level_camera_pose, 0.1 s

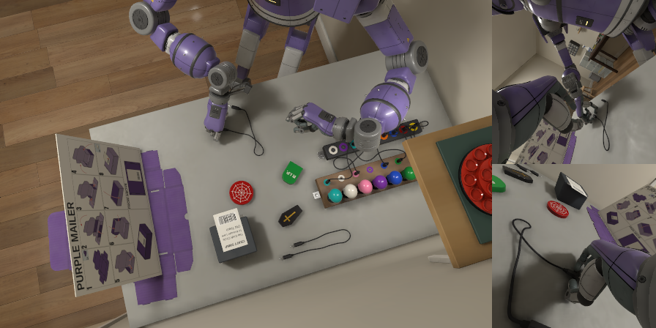R -80 1185 407, 0 100 0, -30 0 -95, 11, tips 18 28 107, 18 64 108, 7 44 74, -10 40 66. L 149 1018 367, -63 78 -5, 60 44 -67, 13, tips 15 -27 124, 15 -66 125, 7 -43 74, -10 -40 66. Base. Camera 1181, 1 97 23, 100 -1 0
R480796352500600500470500405011t500500500i500500500m500500500r500500500 L537754342437578495560544433013t500500500i500500500m500500500r500500500 B500500500

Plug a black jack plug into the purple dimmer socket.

R480797352500600500470500405008t500504499i500498500
